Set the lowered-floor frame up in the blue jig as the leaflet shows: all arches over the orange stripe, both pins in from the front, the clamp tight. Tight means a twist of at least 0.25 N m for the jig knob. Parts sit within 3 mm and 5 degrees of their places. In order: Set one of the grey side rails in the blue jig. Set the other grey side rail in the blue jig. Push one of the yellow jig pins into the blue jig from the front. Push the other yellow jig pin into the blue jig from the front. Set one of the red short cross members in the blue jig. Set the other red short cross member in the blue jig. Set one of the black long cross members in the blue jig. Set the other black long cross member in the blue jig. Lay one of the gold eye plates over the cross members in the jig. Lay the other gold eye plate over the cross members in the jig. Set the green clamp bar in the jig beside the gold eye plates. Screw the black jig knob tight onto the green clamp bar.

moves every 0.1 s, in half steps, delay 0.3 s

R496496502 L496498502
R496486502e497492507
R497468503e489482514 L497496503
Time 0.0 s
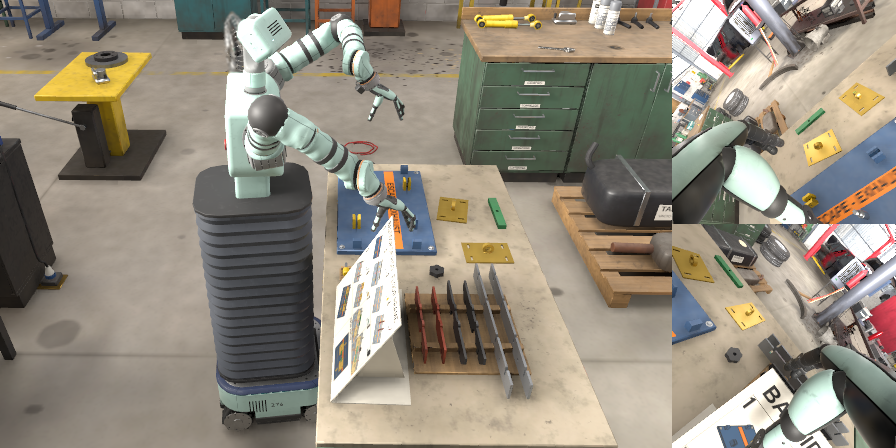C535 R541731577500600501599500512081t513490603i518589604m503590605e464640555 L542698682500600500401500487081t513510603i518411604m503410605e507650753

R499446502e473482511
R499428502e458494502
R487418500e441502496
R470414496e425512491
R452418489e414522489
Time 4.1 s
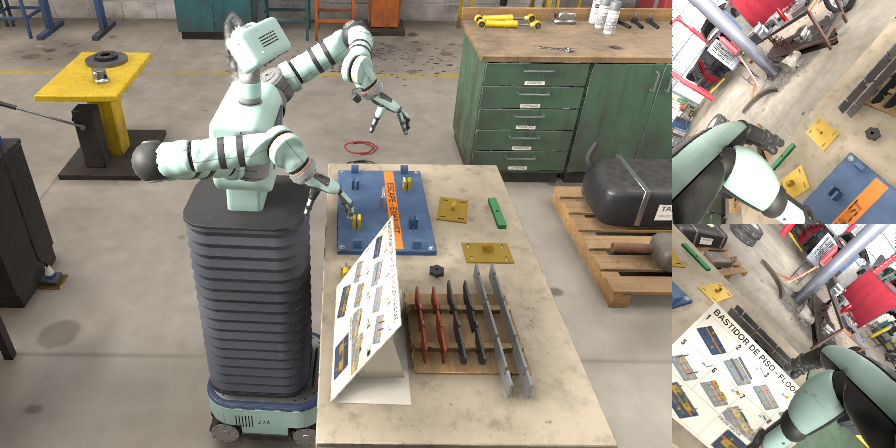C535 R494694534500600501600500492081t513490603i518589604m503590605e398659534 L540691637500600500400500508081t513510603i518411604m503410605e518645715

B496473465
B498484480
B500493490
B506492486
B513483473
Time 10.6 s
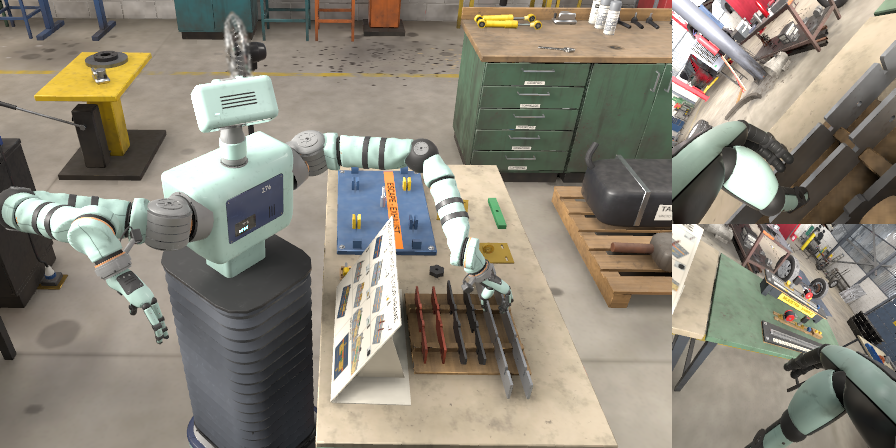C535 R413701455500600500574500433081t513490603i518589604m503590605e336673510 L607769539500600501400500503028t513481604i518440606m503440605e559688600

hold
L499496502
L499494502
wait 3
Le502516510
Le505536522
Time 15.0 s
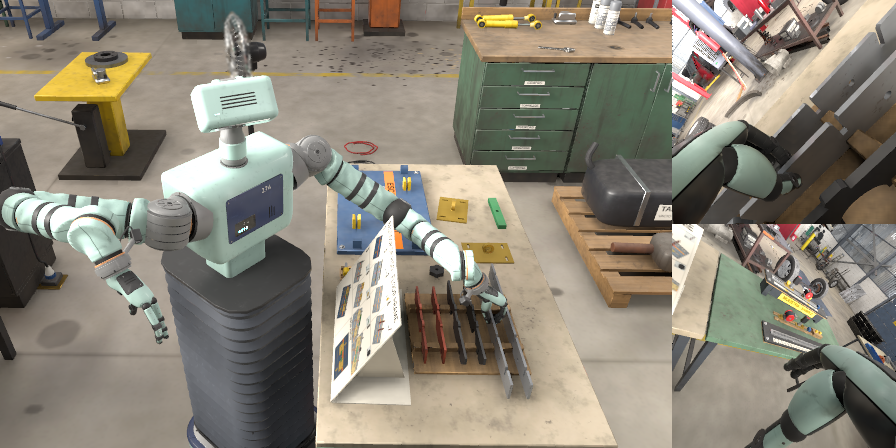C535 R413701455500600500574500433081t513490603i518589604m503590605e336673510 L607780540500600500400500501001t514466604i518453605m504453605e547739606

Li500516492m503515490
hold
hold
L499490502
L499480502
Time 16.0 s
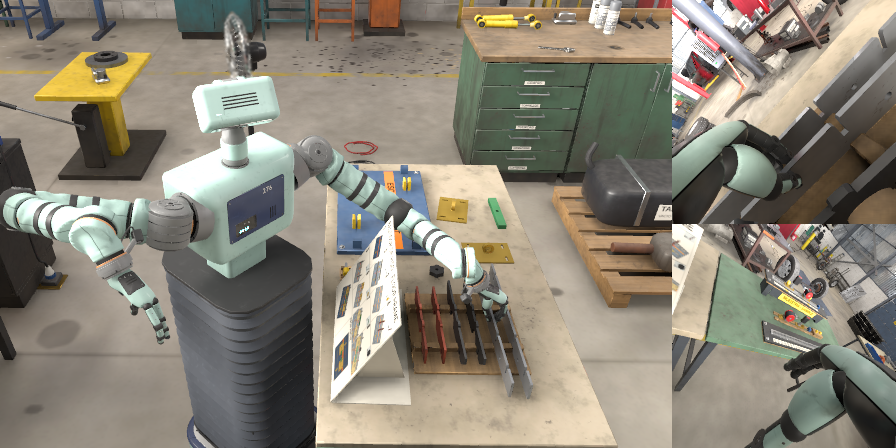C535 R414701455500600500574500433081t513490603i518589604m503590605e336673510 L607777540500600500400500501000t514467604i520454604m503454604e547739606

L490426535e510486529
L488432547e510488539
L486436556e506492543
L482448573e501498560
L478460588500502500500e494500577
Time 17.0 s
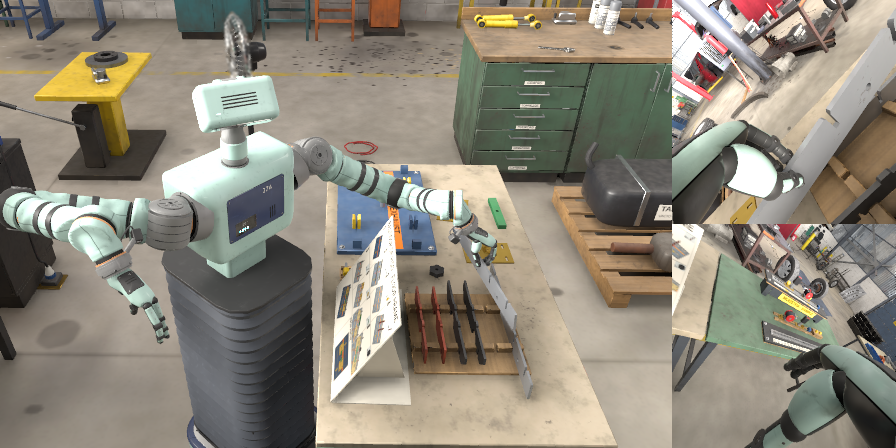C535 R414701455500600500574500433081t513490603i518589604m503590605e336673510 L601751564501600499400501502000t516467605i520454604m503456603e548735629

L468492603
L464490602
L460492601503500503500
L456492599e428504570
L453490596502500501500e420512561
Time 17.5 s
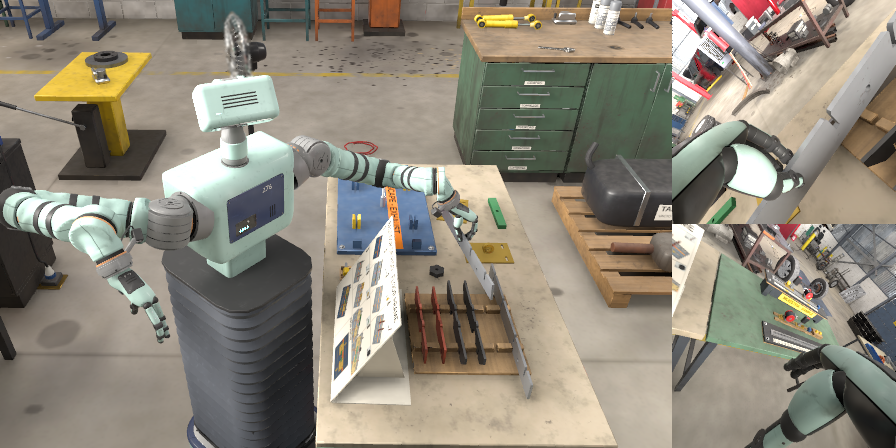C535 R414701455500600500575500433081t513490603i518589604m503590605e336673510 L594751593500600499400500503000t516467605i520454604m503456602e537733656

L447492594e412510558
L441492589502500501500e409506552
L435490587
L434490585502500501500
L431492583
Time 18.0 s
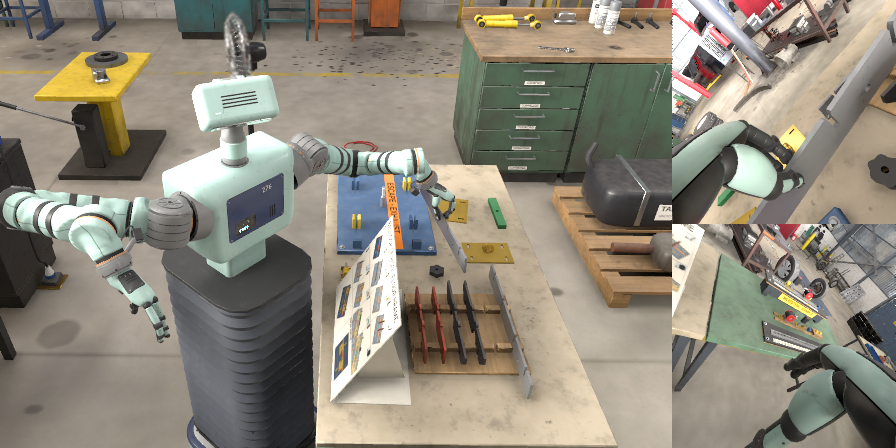C535 R414701455500600500574500433081t513490603i518589604m503590605e336672510 L581751622500600499400500504000t516467605i520454604m503456602e516735674

L429494582
L429492579502502501500e391512505
L429492579e393510496
L427494580e390498493
L426494579e396492485
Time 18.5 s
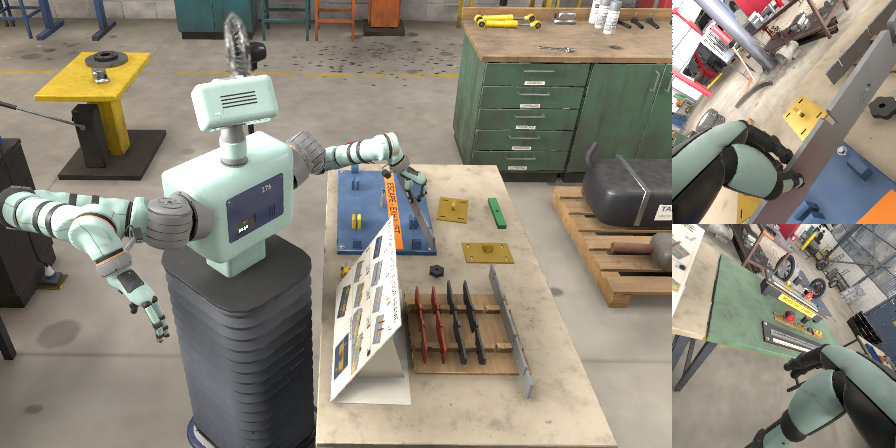C535 R413701455500600500574500433081t513490603i518589604m503590605e336673510 L562750645499600499400499505000t516467605i520454604m503456602e487738683

L427492577502500504500
L427494577
L429496579e419498470
L430500577e432500466
L439510566e445500469
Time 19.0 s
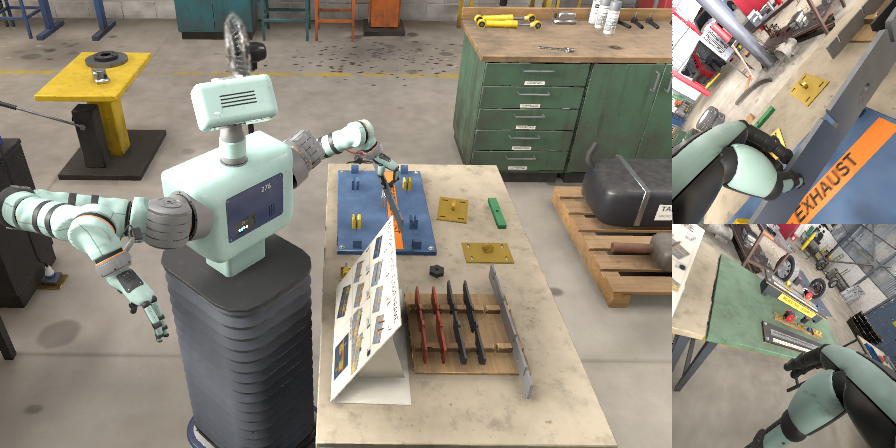C535 R413701455500600500574500433081t513490603i518589604m503590605e336672510 L545750665499600499400499506000t516467605i520454604m503457602e458739679

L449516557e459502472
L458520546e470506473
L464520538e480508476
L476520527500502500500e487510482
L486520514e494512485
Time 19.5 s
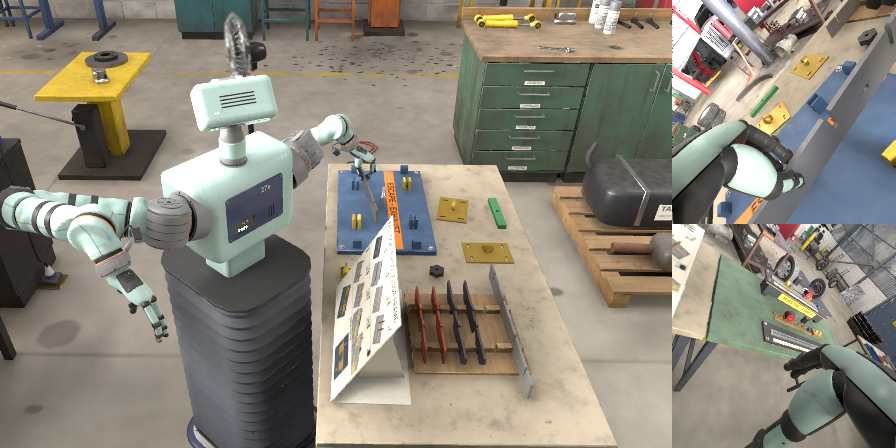C535 R413701455500600500574500433081t513490603i518589604m503590605e336673510 L527754685498600499400498506000t516467605i520454604m503457602e442740670

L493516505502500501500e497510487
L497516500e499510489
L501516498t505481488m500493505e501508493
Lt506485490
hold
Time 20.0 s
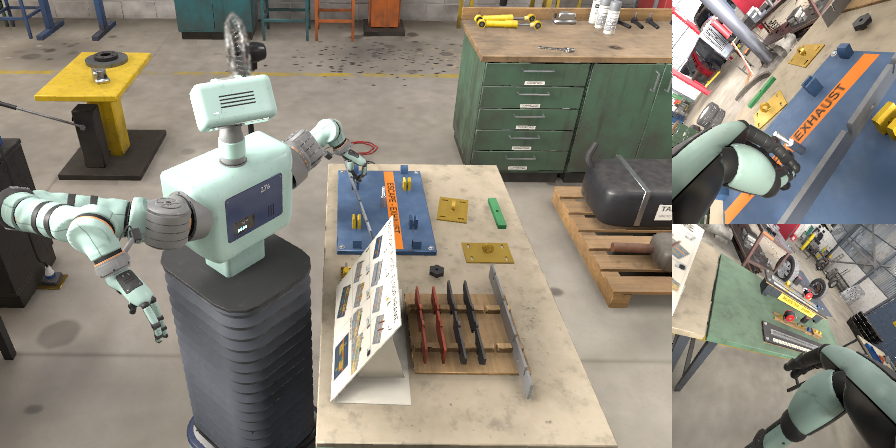C535 R413701455500600500574500433081t513490603i518589604m503590605e336672510 L521761691498600500400498506000t513455600i520457603m504465597e439743664

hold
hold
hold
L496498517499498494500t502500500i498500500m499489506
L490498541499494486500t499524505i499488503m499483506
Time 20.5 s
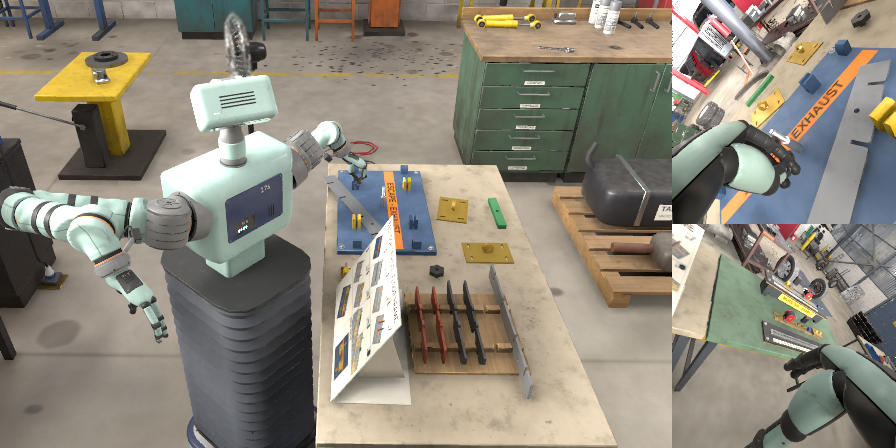C535 R413701455500600500574500433081t513490603i518589604m503590605e336673510 L521763691498600500400498506000t513452598i520458603m504463599e439744663

L484498561499490479500t499527505i500485503m499484506
L478496575500490474500t498526505e505518484
L477496586503488471500i499493501m500490503e514520489
L476498594502486468500i499498500e518518497
L475498598504486467500t500502500e523514506
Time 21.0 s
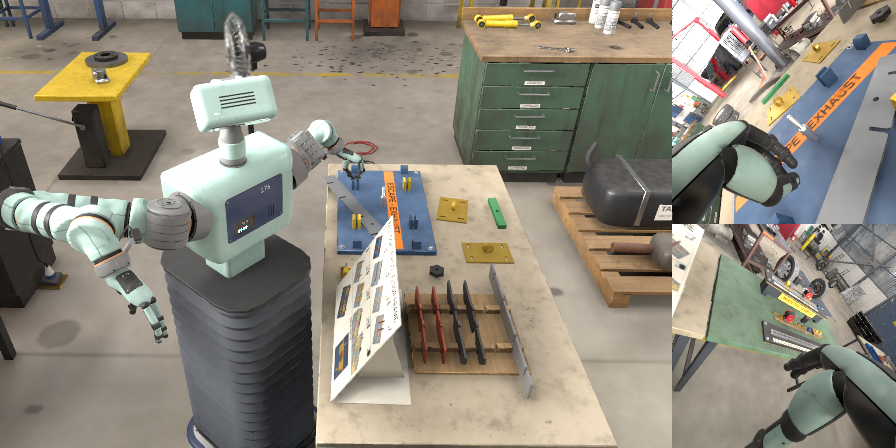C535 R413701455500600500574500433081t513490603i518589604m503590605e336673510 L518763702510599499401510501010t513470603i519446606m503450604e439745661

L473498597504486467500t501500501i499500499e528510513
L471498593506484467500e530508514
L469500583506484467500i499500500e530508514
L465506562507486469500e525510504
L463512537507486469500
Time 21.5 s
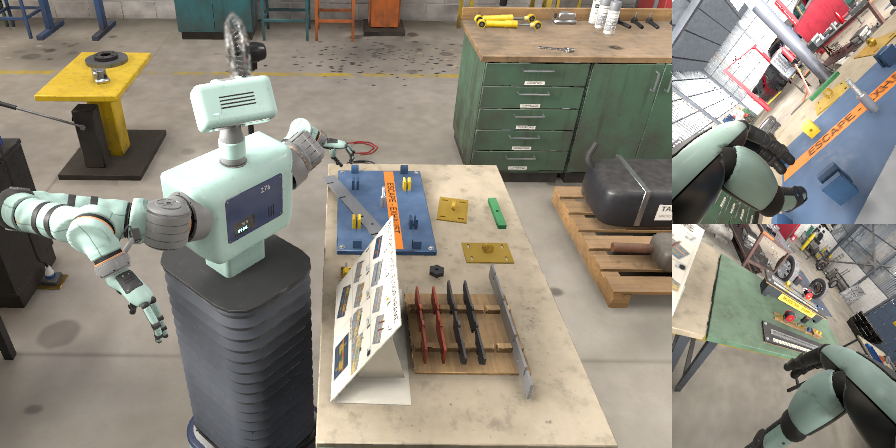C535 R413701455500600500574500433081t513490603i518589604m503590605e336673510 L511762728541591503409541490024t512479604i518442605m503443606e445749662

L456516510510484469500
L449520490508484471500
L446524474508486471500
L447528467510488472500
L449530464510488472500
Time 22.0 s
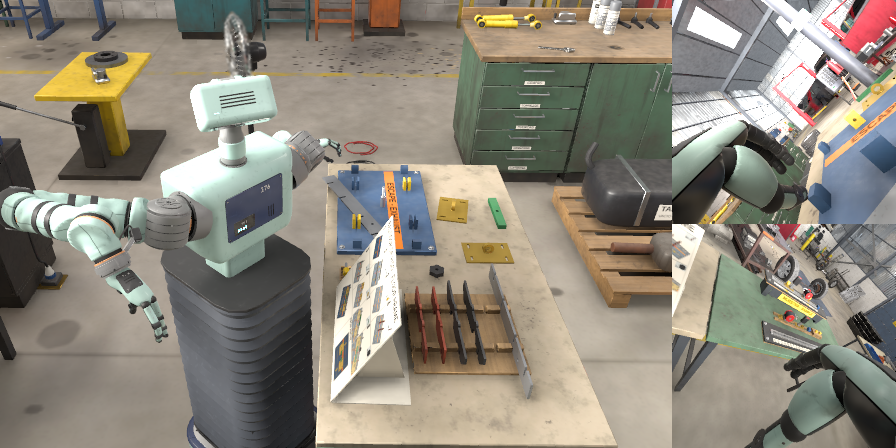C535 R413701455500600500574500433081t513490603i518589604m503590605e336673510 L502765740563576514426565483024t512479605i517442606m503443606e450753661

L454532465510488472500e518528458
L468540476509490473500e533526475
L486548486508490478500e533518494
L499548494507492482500e529508505
L506542499506496487500e523500516
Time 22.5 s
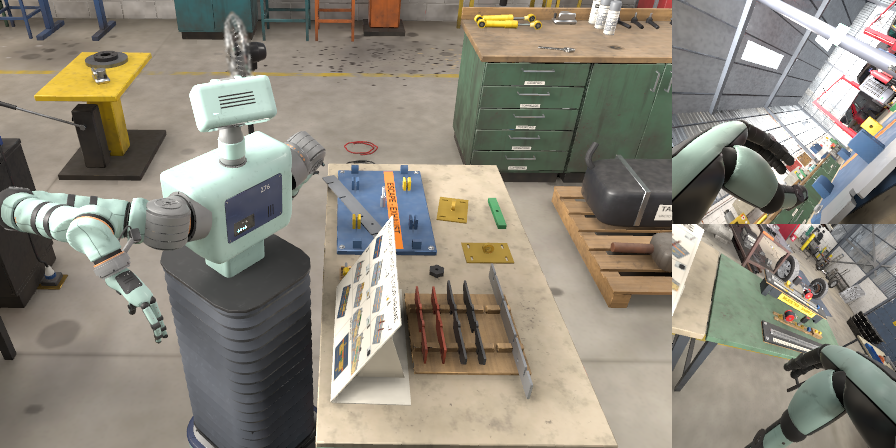C535 R413701455500600500574500433081t513490603i518589604m503590605e336672510 L487772732579554529449584481024t512479605i517442606m503443606e451762647

L506536502505496491500
L506526502503496493500
L506512499
hold
hold
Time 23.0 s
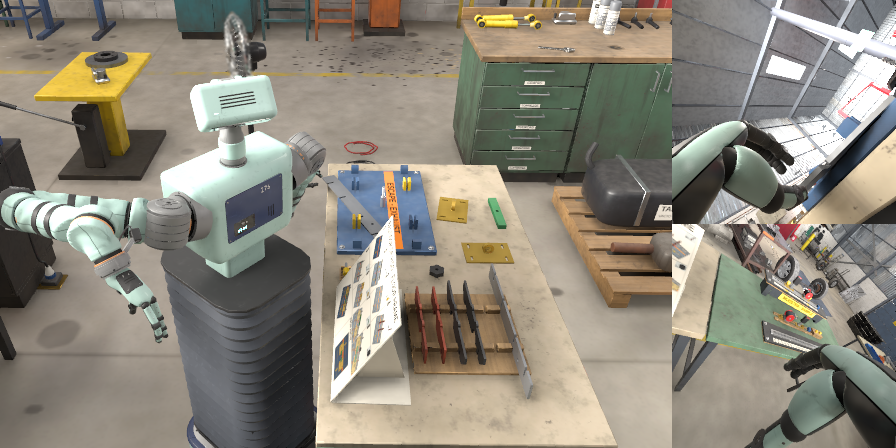C535 R413701455500600500574500433081t513490603i518589604m503590605e336673510 L486785731584538538466593484024t512479605i517442606m503443606e458764648

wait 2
L503498500
L504500498
L504500498
L503498500
hold
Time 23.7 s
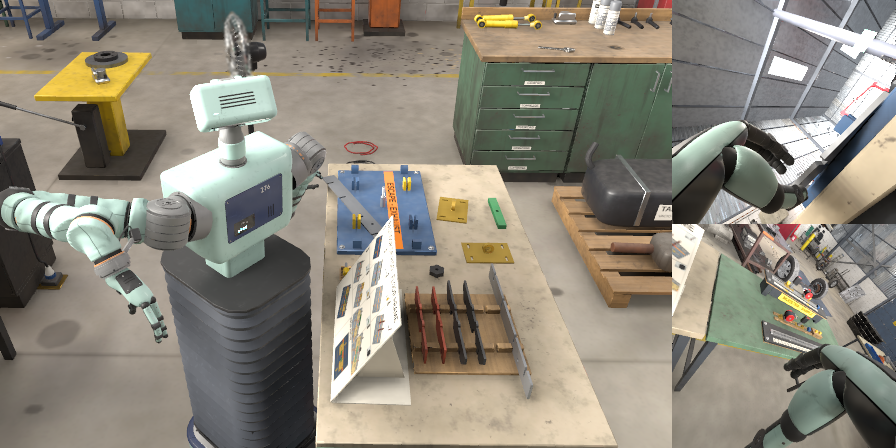C535 R413701455500600500574500433081t513490603i518589604m503590605e336673510 L486786731585537538467593485024t512479605i517442606m503443606e459764649

hold
L509498502
L516496505
L521496509
L522496510
L522496510
L522496510
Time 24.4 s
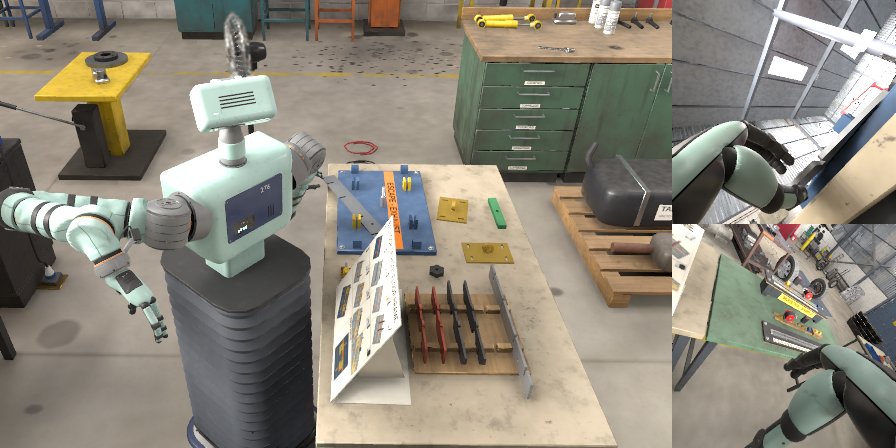C535 R413701455500600500574500433081t513490603i518589604m503590605e336673510 L488786731585537538466593485024t512479605i517442606m503443606e460764650

L519496508
L515496507
L510496503500500503500
L504498501
hold
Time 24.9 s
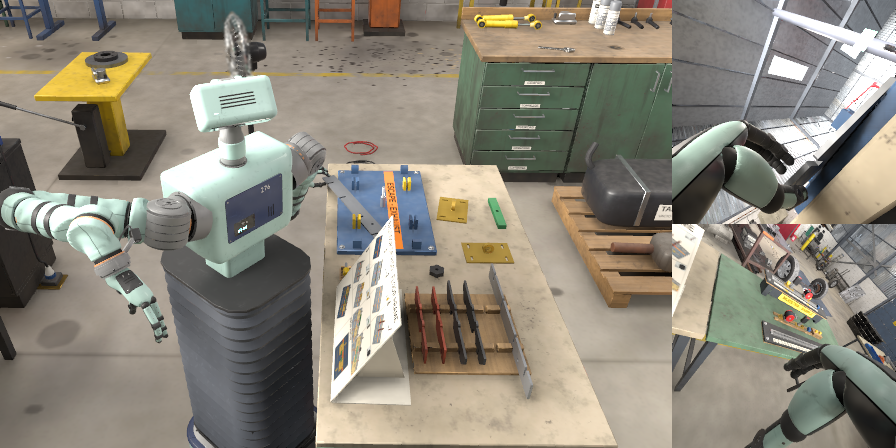C535 R413701455500600500574500433081t513490603i518589604m503590605e336673510 L494785734585537538467593484024t512479605i517442606m503443606e463764652

hold
Lt500496500i500504500m500504500
Lt500494500i500506500m500506500
Li500506500m500506500
Lt500495500i500506500m500506500
Lt500499500i500506500m500506500
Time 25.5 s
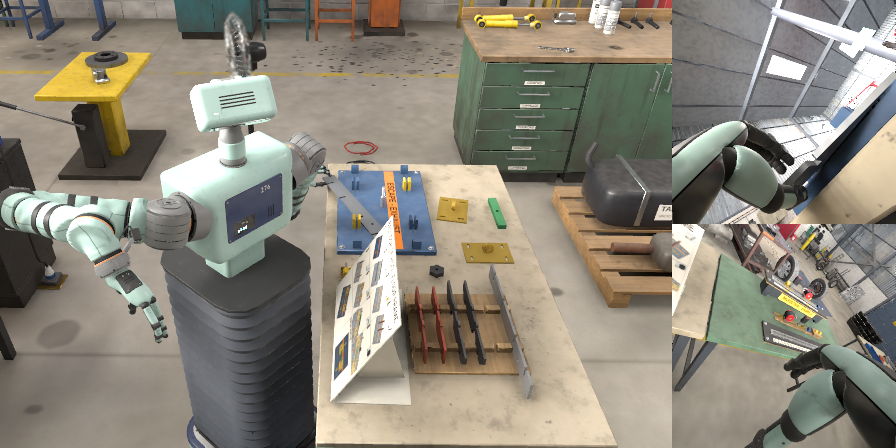C535 R413701455500600500574500433081t513490603i518589604m503590605e336673510 L495785735584538538466593485022t512478605i517443606m503443606e463764652

Li500506500m500506500
Lt500500499i500507499m500506499
Lt501496499i500503499m500501499
Lt501491498i500503498m500501499
Lt501486496i500505497m500502498
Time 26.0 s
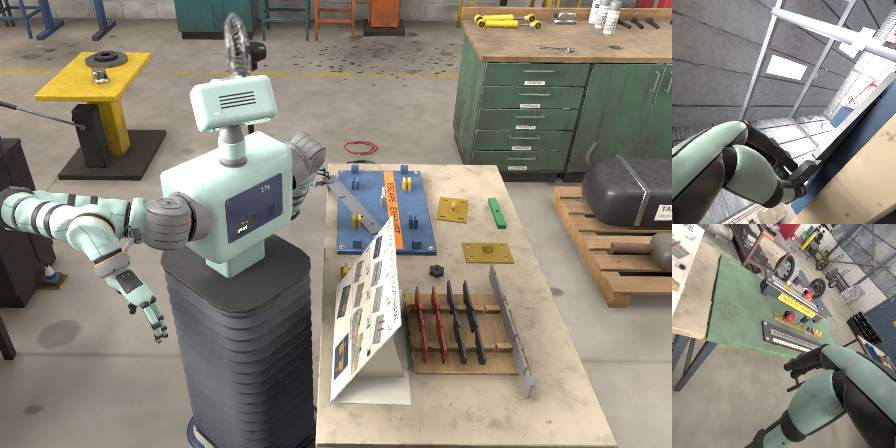C535 R413701455500600500574500433081t513490603i518589604m503590605e336673510 L495785735584538538466593484010t512474605i517452606m503452606e463764652

Lt502483495i499508497m500504498
L501496498
hold
Lt501485495i500507497
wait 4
L500494497
hold
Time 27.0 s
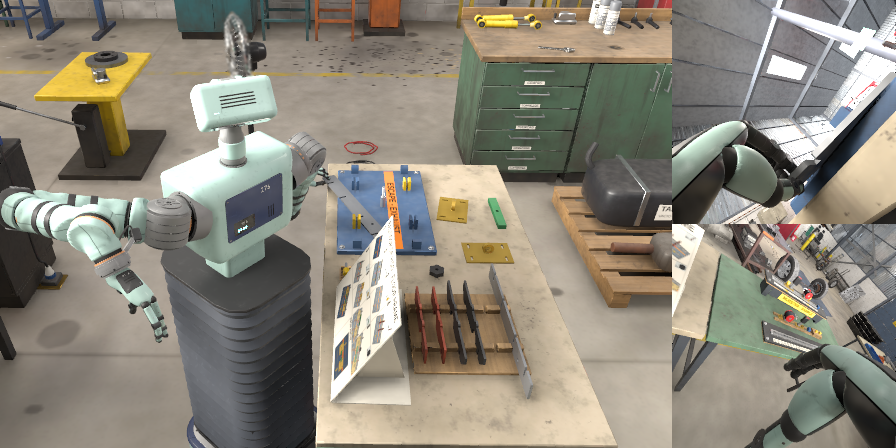C535 R413701455500600500574500433081t513490603i518589604m503590605e336673510 L495785735584538538466593485003t512472605i517457604m503456604e463764652

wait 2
L501492498499500504500
L503490500495500509500
L504488498494500513500
L504484498493500518500
L504482501490500522500
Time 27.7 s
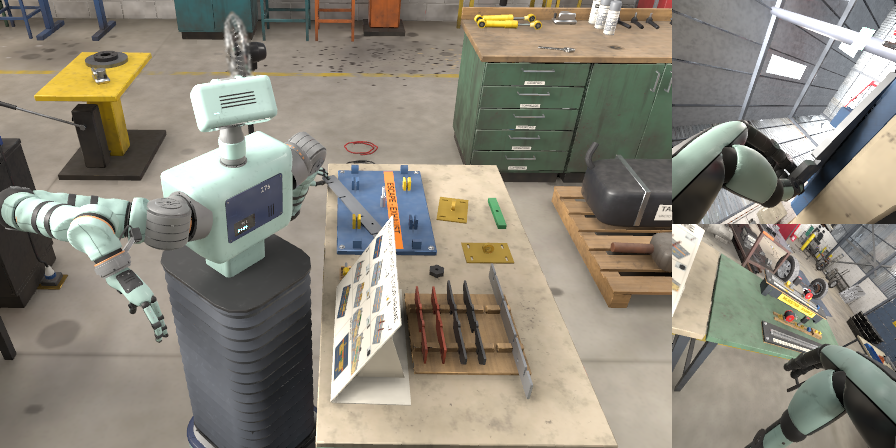C535 R413701455500600500574500433081t513490603i518589604m503590605e336673510 L495785735584538538465592484003t512472605i517457604m503456604e463764651

L507482501488500524500
L507482501490500525500
L507482501490500525500
L507482501490500525500
L509482502490500525500
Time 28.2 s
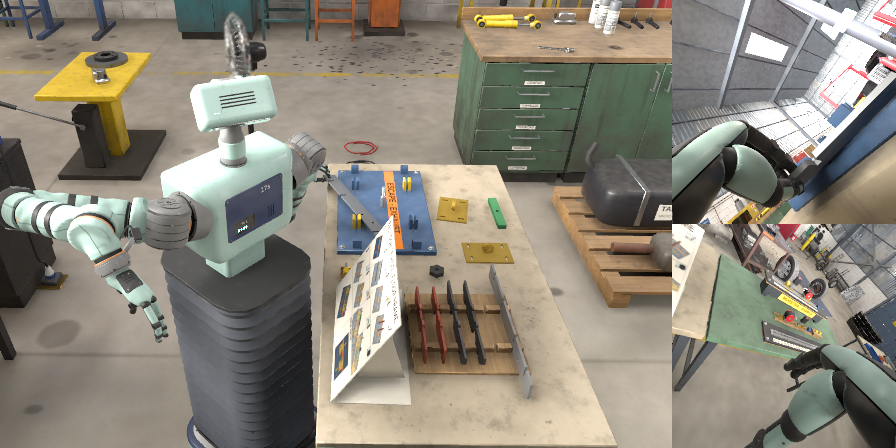C535 R413701455500600500574500433081t513490603i518589604m503590605e336673510 L496783735575556534449583477002t512472605i517457604m503457604e459765647

L509482502488500524500
L510482503488500524500
L510484503490500522500t501484494i500506497m501502499
L509486502491500521500
L507484501493500518500
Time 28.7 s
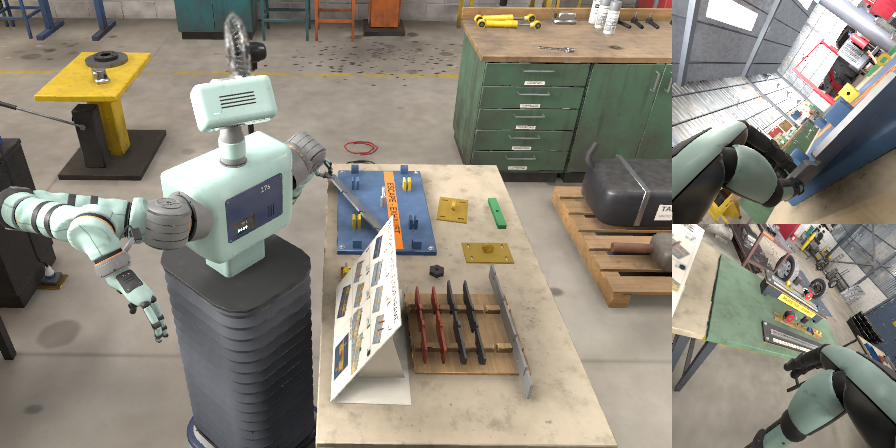C535 R413701455500600500574500433081t513490603i518589604m503590605e336673510 L497780736559576527431565469002t512472605i517457604m503457604e453763647

L506486499494500513500
L503490500497500507500e502498507
Le506502502
hold
hold
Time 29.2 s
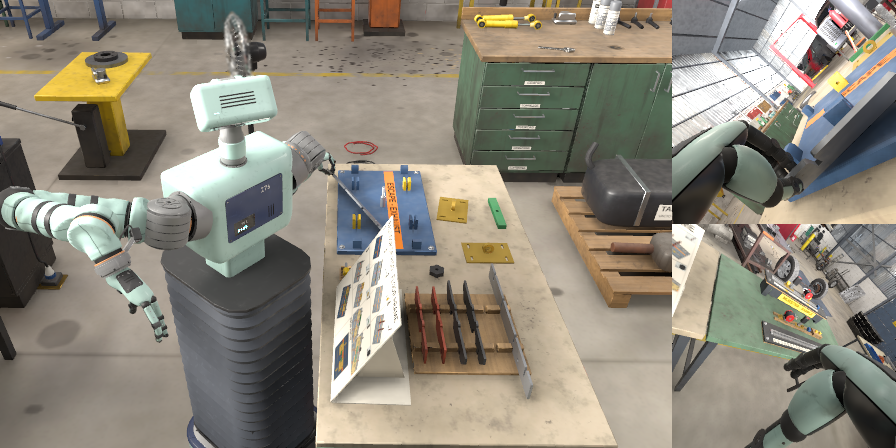C535 R413701455500600500574500433081t513490603i518589604m503590605e336673510 L499778737544588520420548464002t512471604i518457604m504456604e449759651

L503494500498500506500
L507492501497500510500
L509490502493500515500
L512488502491500518500
L513488503491500521500
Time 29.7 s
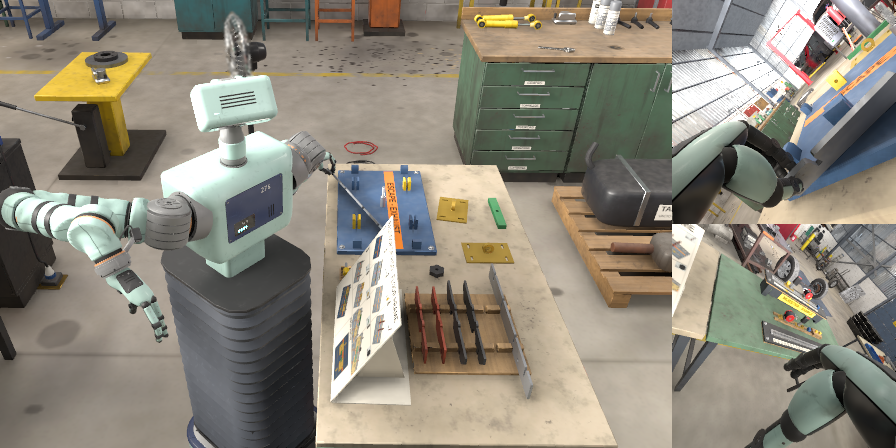C535 R413701455500600500574500433081t513490603i518589604m503590605e336673510 L499778737542588520420547463002t512471604i518457604m504456604e450759651

L513490503491502521500t502486495
L513490503491502521500
L515490504490500522500
L515492504491500521500
L513494503492500519500
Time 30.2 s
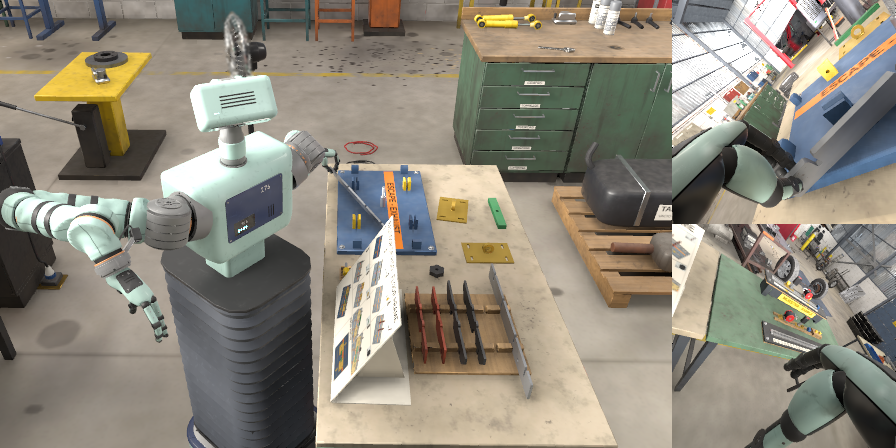C535 R413701455500600500574500433081t513490603i518589604m503590605e336673510 L501777738527595513413530460002t512470604i519457604m504456604e449755658

L510494503493500518500
L509494502494500513500
L507494501494500511500
L507494501497500507500
L504494498499500504500
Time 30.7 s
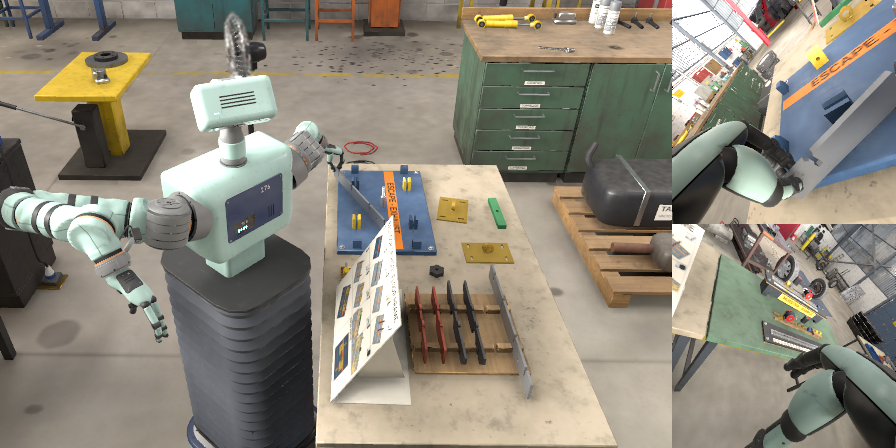C535 R413701455500600500574500433081t513490603i518589604m503590605e336673510 L504776739507600504409508459002t513470604i519456605m504456605e450749666

L501494498i498508497m500505498
hold
hold
L501498498t501494498i500504498m500502498
Lt501500500i501500500m500500499
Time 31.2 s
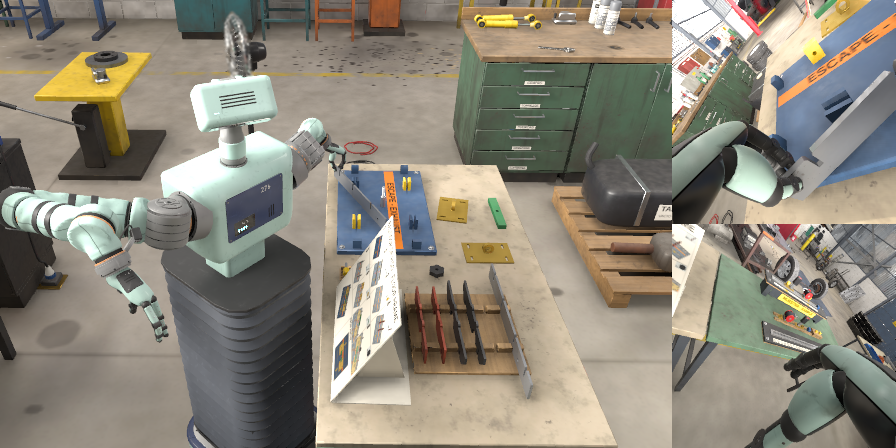C535 R413701455500600500574500433081t513490603i518589604m503590605e336673510 L505776739501600501409501459002t513470604i519456605m504455605e450747669

L500498497t500501500i501499500m500499500
Lt500501500i501498500m500498500
Lt500502500i500498500m500498500
Lt500503500i500497500m500497500
Li500497500m500497500
Lt500501500i500496500m500495500
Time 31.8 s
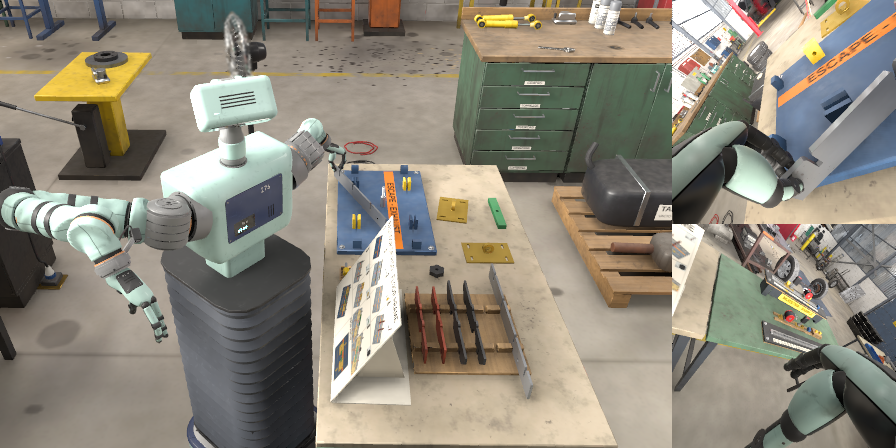C535 R413701455500600500574500433081t513490603i518589604m503590605e336673510 L505776739501600501409501459004t513471604i518454605m504454605e450747668

Li500496500
hold
Lt500501500
Li499499500
hold
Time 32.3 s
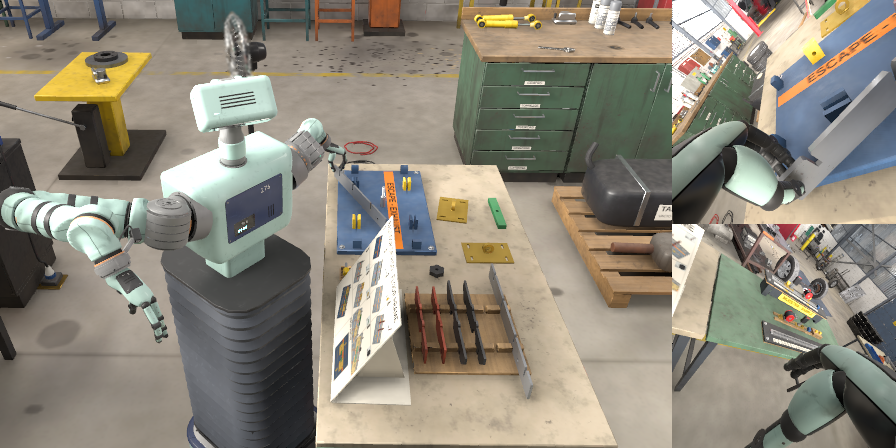C535 R413701455500600500574500433081t513490603i518589604m503590605e336673510 L505776739501600501409501459012t513474604i518449605m504448605e450747668

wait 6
L501500498
hold
hold
hold
L503484500t500506500i500493500m500493500e503498503
L503470497e499494504
L509462482
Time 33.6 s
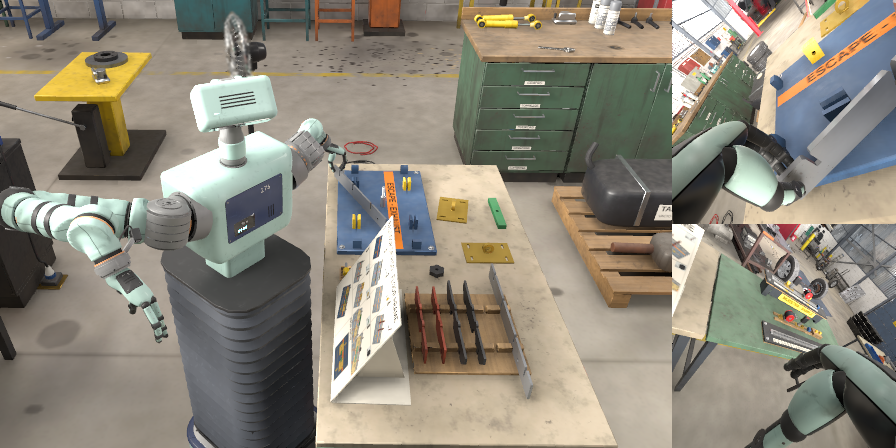C535 R413701455500600500574500433081t513490603i518589604m503590605e336673510 L505777739501600501409501459015t513475604i517447605m504447605e450747668

L517460463
L530472437
L539488416e486522466
L544498404497500500500e492528462
L544500404e493526464
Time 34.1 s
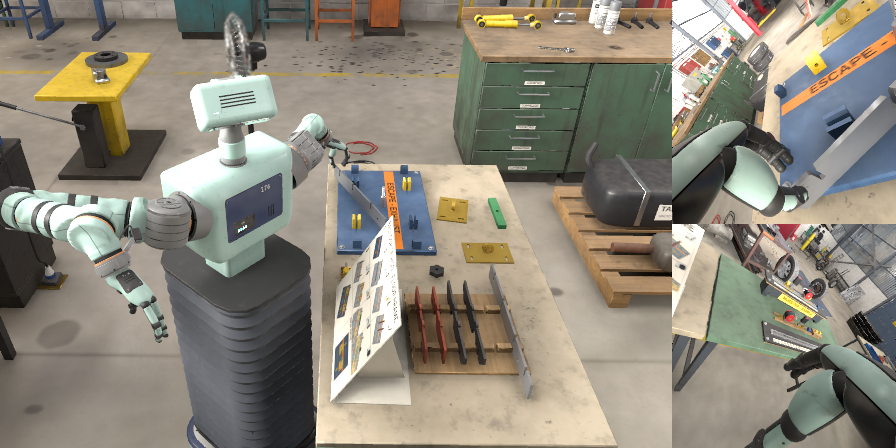C535 R413701455500600500574500433081t513490603i518589604m503590605e336672510 L507770735501600501409501459027t513480604i517441605m504441605e448746668

L545500406e499524466
L545500406e504524467
L544506407e508526468
L539512413e511526468
L528524440
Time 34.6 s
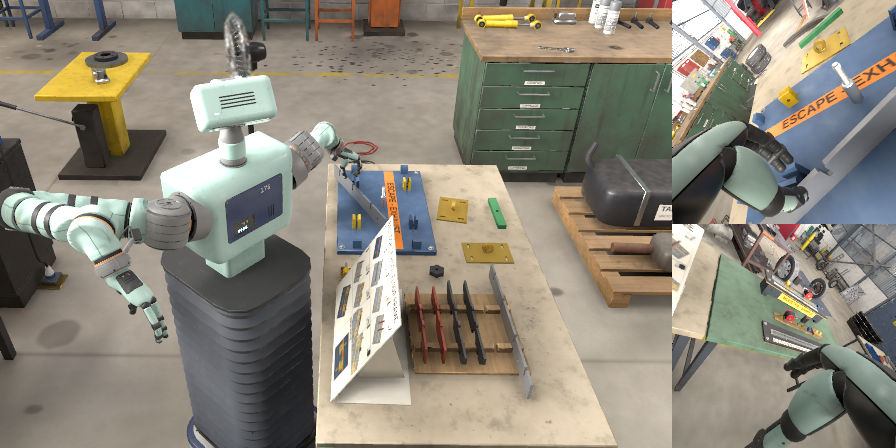C535 R413701455500600500574500433081t513490603i518589604m503590605e336673510 L516768713500600501409501458027t513480604i517440605m504440605e446753658

L517536470e501514473
L507536488e494502485
L503526497499500502500e491498492
L500514500
hold
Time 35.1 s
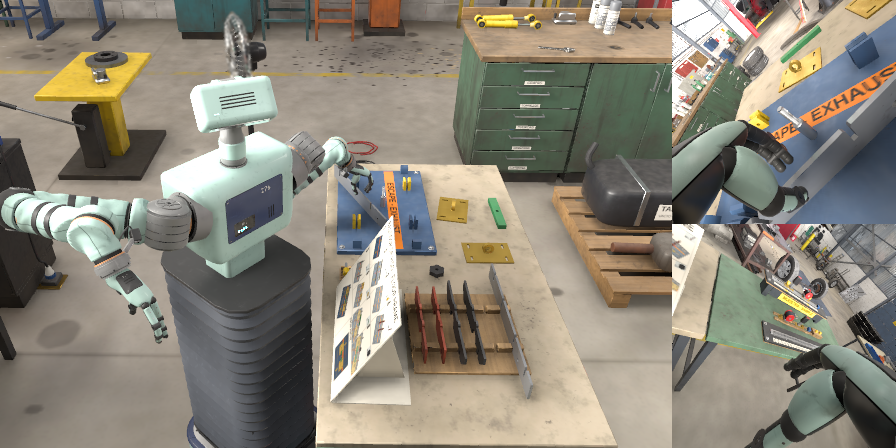C535 R413701455500600500574500433081t513490603i518589604m503590605e336673510 L526774692500600500409500458027t513480604i517440605m504440605e448759649

L503498500
hold
hold
hold
Lt500488501i501509501m499510501
Lt502479498
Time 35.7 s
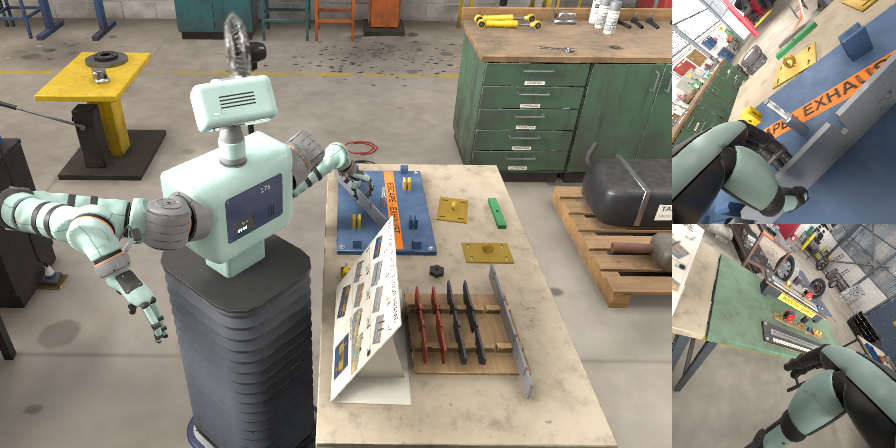C535 R413701455500600500574500433081t513490603i518589604m503590605e336673510 L526778692500600500409500458027t513480604i517440605m504440605e446759648

Lt502480497i500510500m500511500
Li499510498m500507499
Lt501488495i499508498m501506499
Lt502484493i499513496m501510497
Lt503479489m501513495
Lt503476486m501515494
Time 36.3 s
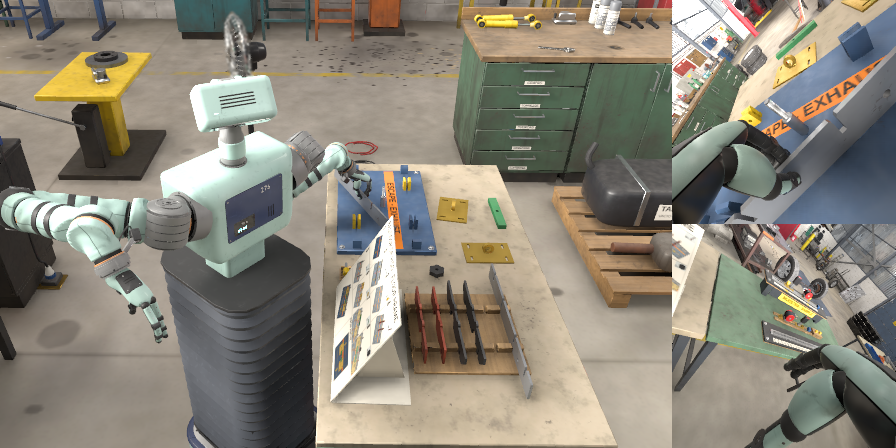C535 R413701455500600500574500433081t513490603i518589604m503590605e336673510 L526778692500600500409500458002t514465604i518450606m503450606e446759648

Lt504473484
Lt504470481
Lt504469479m498515493
hold
Lt500497499i499510497m498512495
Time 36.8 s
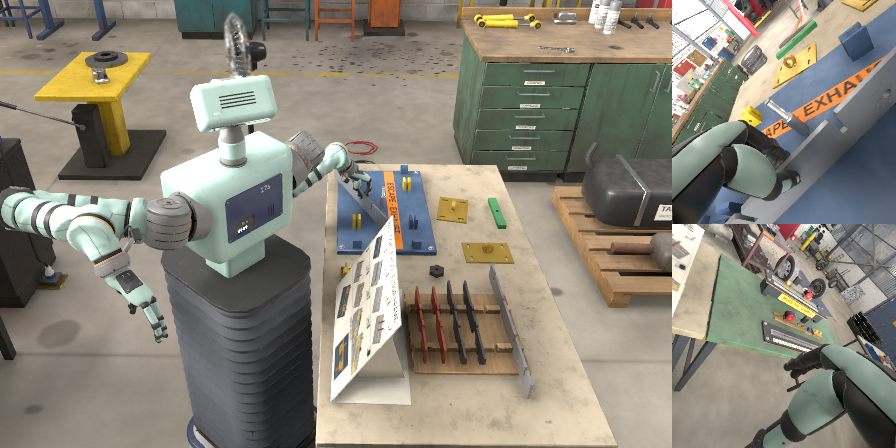C535 R413701455500600500574500433081t513490603i518589604m503590605e336673510 L526778692500600500409500458000t514463603i518451606m506451607e446759648

L498498496t500500501i500504499m500505498e493494502
Lt500501500i500500499m501500500e487490507
L497498497t501498499i500497500m501497500e485488509
Lt501499498i500497500m501497500e487490507
Lt500501499i500497500m501498499
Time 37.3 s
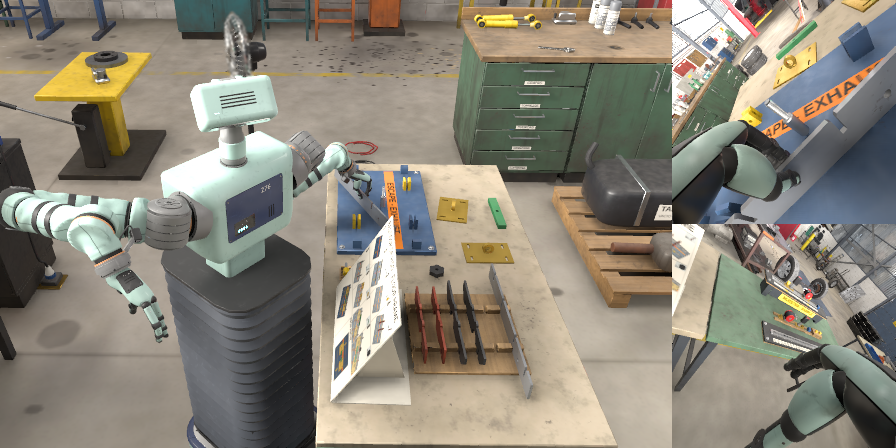C535 R413701455500600500574500433081t513490603i518589604m503590605e336673510 L526778692500600500409500458001t514464603i518450607m506451608e446758648

Lt500505500i500495500m500495499
Lt499514501i500492499m500491498
Lt499514501m498493498
L504498498t499510501e495494506
L506498499m497499500e491490511
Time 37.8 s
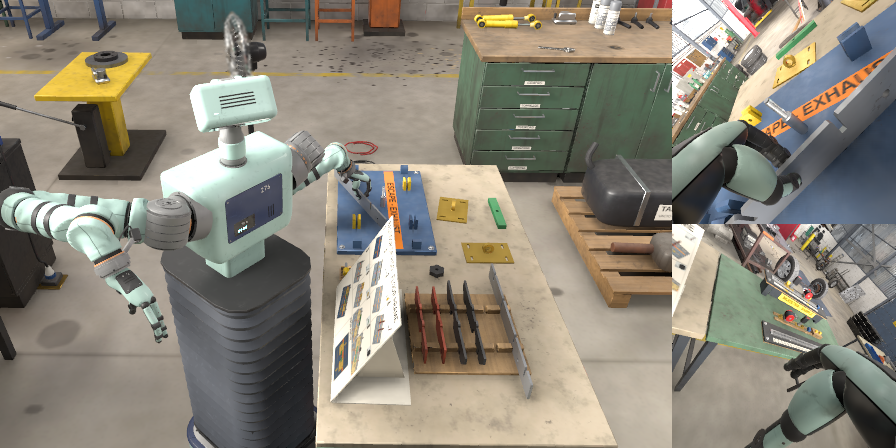C535 R413701455500600500574500433081t513490603i518589604m503590605e336673510 L525778692500600500409500458008t514467603i518447606m508446607e444756650

L506498499e493488512
L504500501e494490511
L504500501e497494507
hold
hold
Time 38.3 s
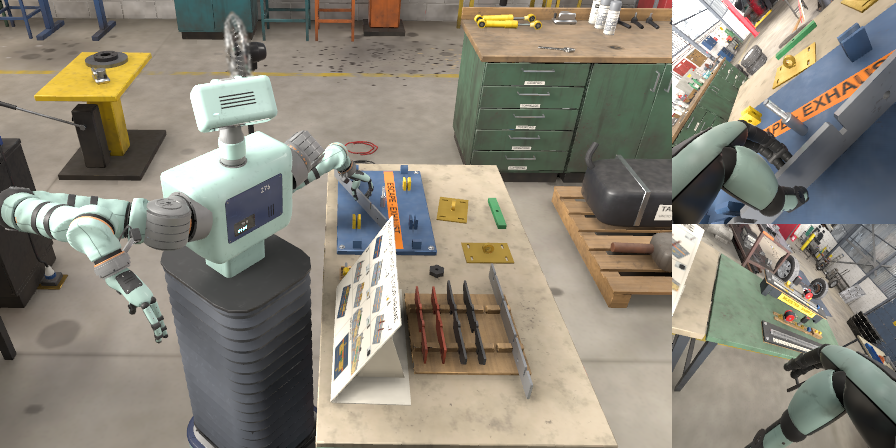C535 R413701455500600500574500433081t513490603i518589604m503590605e336673510 L526778691500600500409500458028t513480604i518440605m505440605e442755652

Lt500493500i500506500m499506499
Lt501484498i500508500m499509499
Lt501484498i500509499m500509499
Lt502484497i500510499m500509499
Lt502486497i499510498m500510498
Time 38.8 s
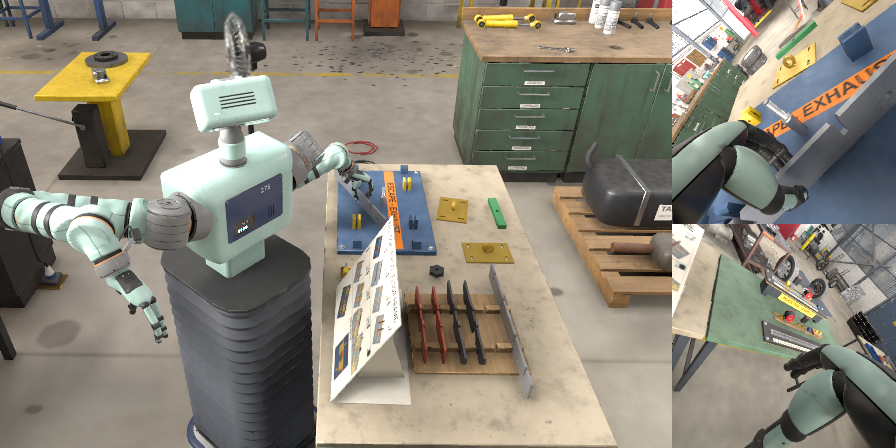C535 R413701455500600500574500433081t513490603i518589604m503590605e336673510 L526778692500600500409500458022t513477604i518443605m503443605e442754653

Lt502484495i499510497m500510497
Lt502482493i499512496m501511496
Lt502478490m501511495
Lt503477489
hold
